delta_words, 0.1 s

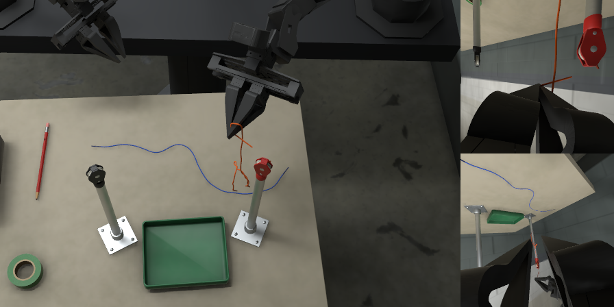R -170 994 703, 68 48 -55, 61 5 79, 14. L 37 835 456, -41 27 -87, 85 -22 -47, 0. Camera 1178, 4 89 45, 100 -4 0

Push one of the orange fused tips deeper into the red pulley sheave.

R tipaway 0 L left 1 down 4 away 1 tipaway 1 tipleft 3
